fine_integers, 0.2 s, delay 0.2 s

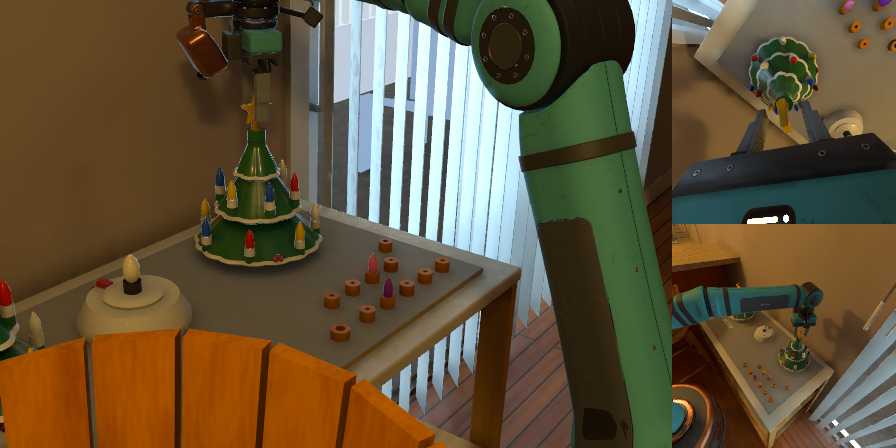R 843 -23 233, 0 0 -100, -97 24 0, 46. Camera -260 655 613, 73 -55 -40, -59 -80 2
84308,-2265,23311,-19314,24751,74,4630

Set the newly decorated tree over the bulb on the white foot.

84314,-2250,21400,-19306,24744,56,4630
